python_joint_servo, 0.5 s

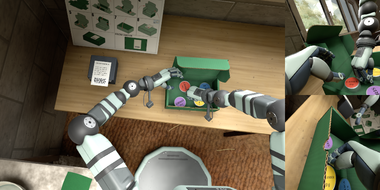R joints 116 -10 9 99 -22 8 -45, 480 -7 13, 0 -2 -100, 52 85 -2, 0, tips 10 39 103, 17 38 104, 4 41 104, -11 42 102. L joints 94 43 39 89 -40 -22 -61, 525 76 123, -1 -76 -64, -62 51 -59, 50, tips 13 -8 105, 18 -70 105, 3 -71 106, -10 -72 102. Torso joints 681. Base. Camera 252 225 1040, 22 -1 -97, 2 -100 1
right.servo_j([2.031, -0.172, 0.152, 1.728, -0.378, 0.147, -0.791])
right.gripper.move(0.000)
right.move_thumb(0.010, 0.039, 0.103)
right.move_index(0.017, 0.038, 0.104)
right.move_middle(0.004, 0.041, 0.104)
right.move_ring(-0.011, 0.042, 0.102)
left.servo_j([1.634, 0.746, 0.688, 1.561, -0.691, -0.378, -1.063])
left.gripper.move(0.050)
left.move_thumb(0.013, -0.008, 0.105)
left.move_index(0.018, -0.070, 0.105)
left.move_middle(0.003, -0.071, 0.106)
left.move_ring(-0.010, -0.072, 0.102)
torso.move(0.681)
base.move(0.000, 0.000, 0.000)

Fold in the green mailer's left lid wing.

right.servo_j([1.981, -0.174, 0.145, 1.693, -0.375, 0.152, -0.800])
right.move_thumb(0.015, 0.057, 0.095)
right.move_index(0.017, 0.030, 0.100)
right.move_middle(0.004, 0.036, 0.102)
left.servo_j([1.836, 0.941, 0.579, 1.807, -0.472, -0.258, -0.984])
left.gripper.move(0.051)
left.move_index(0.017, -0.070, 0.105)
left.move_ring(-0.011, -0.072, 0.102)
torso.move(0.680)
